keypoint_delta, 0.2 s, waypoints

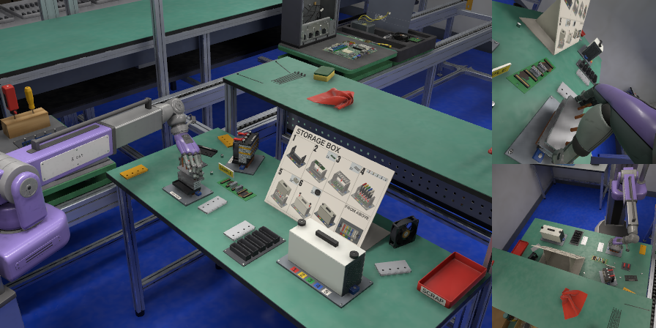R -204 1071 1739, -11 99 -10, 66 0 -75, 93, tips 15 -8 122, 21 103 119, 4 104 124, -13 112 115, -32 108 94. Base. Camera 1165, 0 52 86, 100 0 0

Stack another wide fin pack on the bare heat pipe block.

R500514500507499491492499509t501511502i500493502m500499500l500500500 B500500500
